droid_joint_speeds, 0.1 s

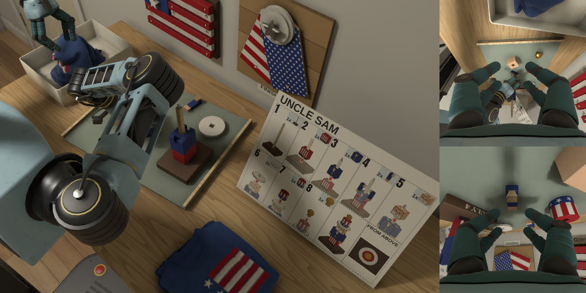R joints 97 -12 -121 85 -105 85 -130, 454 25 75, 45 -38 -81, 64 77 0, 38, tips 19 -27 131, 19 27 131, -19 27 131, -19 -27 131. L joints 94 72 -85 98 -67 90 24, 461 300 239, -3 -38 -93, 100 -7 0, 38, tips 19 27 131, 19 -27 131, -19 -28 131, -19 28 131. Torso joints 700. Base. Camera -70 -560 935, 51 32 -80, 53 -85 -1

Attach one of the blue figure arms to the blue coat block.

[-0.34, 0.00, 0.02, -0.17, -0.29, 0.05, -0.01, 0.66, 0.000, 0.000, 0.000, 0.000, 0.000, 0.000, 0.000, 0.000, 0.000, 0.000, 0.000, 0.000, -0.07, 0.01, 0.06, 0.01, -0.02, -0.01, 0.00, 0.65, 0.000, 0.000, 0.000, 0.000, 0.000, 0.000, 0.000, 0.000, 0.000, 0.000, 0.000, 0.000, 0.008, 0.000, 0.000, 0.00]
